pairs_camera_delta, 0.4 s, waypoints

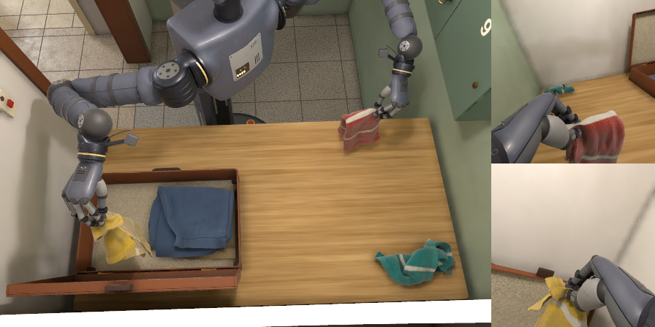R -338 130 881, 11 85 51, -30 52 -80, 0, tips 16 36 124, 22 50 126, 5 51 127, -13 47 122, -28 49 109. L 439 -170 1271, -41 52 75, -22 -85 47, 3, tips 14 -33 124, 22 -50 126, 2 -53 128, -13 -44 120, -28 -49 109. Base. Camera 1402, -2 -35 -94

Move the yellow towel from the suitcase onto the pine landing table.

R: position x=+61 y=+1 z=-10 rotation rx=-0.7 ry=-5.4 rz=-14.7 grip=-1 thumb thumb_x=+6 thumb_y=+44 thumb_z=-26 index index_x=-4 index_y=-27 index_z=-15 middle middle_x=+0 middle_y=-17 middle_z=-10 ring ring_x=+0 ring_y=+0 ring_z=+0 little little_x=+0 little_y=+1 little_z=+0 | L: position x=+0 y=+0 z=+0 rotation rx=+0.0 ry=+0.1 rz=+0.4 grip=-3 thumb thumb_x=+7 thumb_y=-47 thumb_z=-26 index index_x=-4 index_y=+27 index_z=-15 middle middle_x=+3 middle_y=+17 middle_z=-10 ring ring_x=+1 ring_y=+2 ring_z=-2 little little_x=+0 little_y=-1 little_z=+0 | base forward=+0 left=+0 turn_left=+0.0
